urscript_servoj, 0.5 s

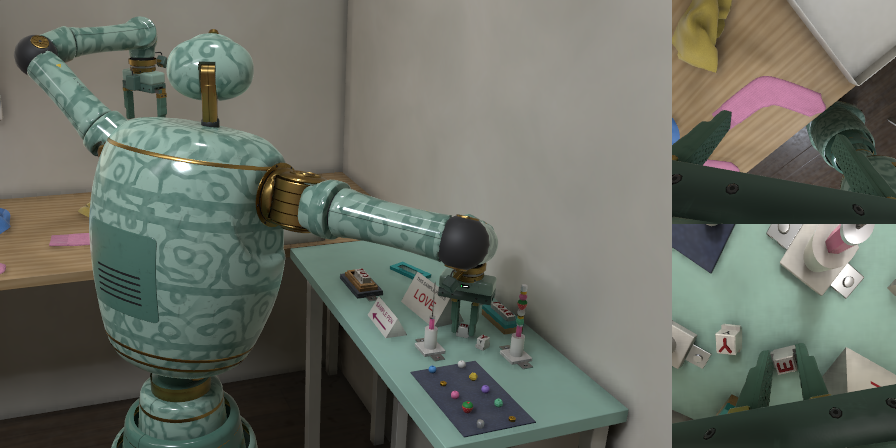R joints 88 86 -96 113 106 -86 -141, 395 -448 22, 0 -1 -100, -26 97 -1, 26. L joints 32 128 -10 108 163 -110 44, 349 476 335, 0 0 -100, 0 -100 0, 110. Torso joints 239. Base. Camera -990 -1112 823, 76 55 -36, 60 -80 3
servoj([1.5434, 1.5090, -1.6770, 1.9787, 1.8476, -1.5050, -2.4666]) # right
rq_move(195) # right
servoj([0.5559, 2.2275, -0.1809, 1.8784, 2.8480, -1.9285, 0.7610]) # left
rq_move(0) # left
set_torso([0.239])
set_base([0.000, 0.000, 0.0000])

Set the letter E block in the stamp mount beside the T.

servoj([1.5403, 1.5056, -1.6774, 1.9759, 1.8448, -1.5019, -2.4655]) # right
rq_move(225) # right
servoj([0.5536, 2.2280, -0.1789, 1.8779, 2.8485, -1.9283, 0.7614]) # left
set_base([0.000, 0.000, 0.0007])
